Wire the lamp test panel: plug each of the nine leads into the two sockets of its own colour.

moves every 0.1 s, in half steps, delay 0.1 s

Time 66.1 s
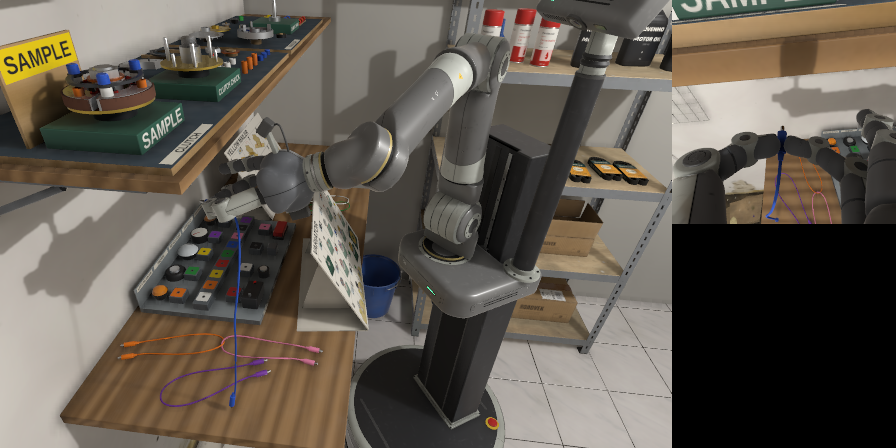C534 R451590397407536510516513598003t500483659i530594677m500510661r470594677e573547468

hold
hold
hold
hold
R498504509
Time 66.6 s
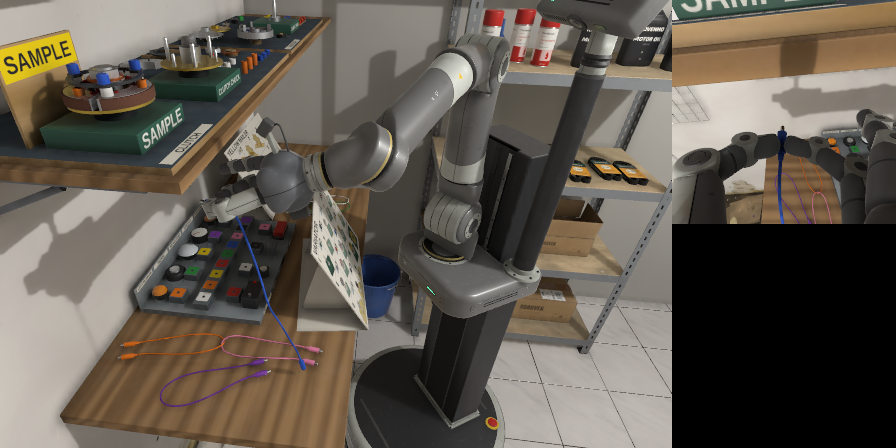C534 R451590397407536510516513598003t500483659i530594677m500510661r470594677e573547468

R500508517497500500500
R499510522
R500510520497500500500
R498512516
R499514514499502502500
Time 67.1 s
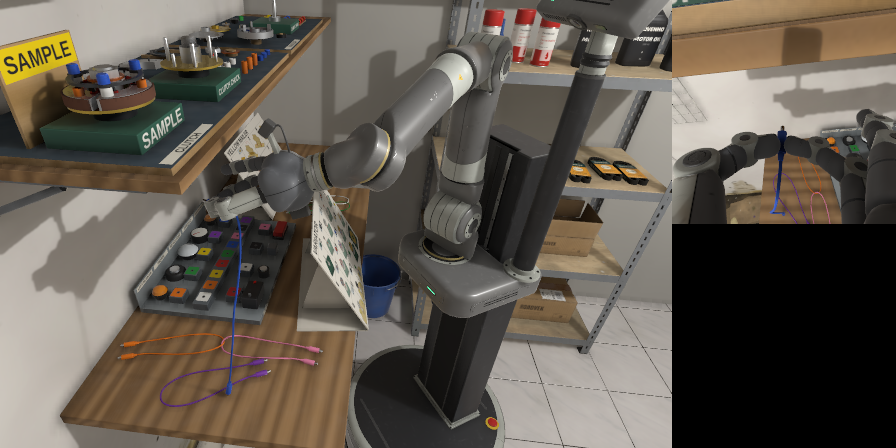C534 R450592402407536510516515598003t500483659i530594677m500510661r470594677e575547471

R499518514
R498516513
R498516513
R496518512
R495524514499502502500
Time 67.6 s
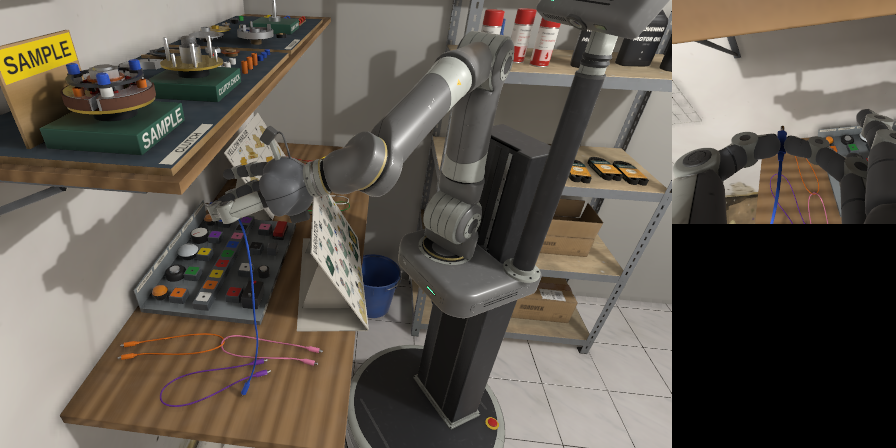C534 R450597406407535510517516597003t500483659i530594677m500510661r470594677e576547471

R496530519
R495538524499502502500
R493548530500502503500
R488568539503502502500
R487584548504502501500
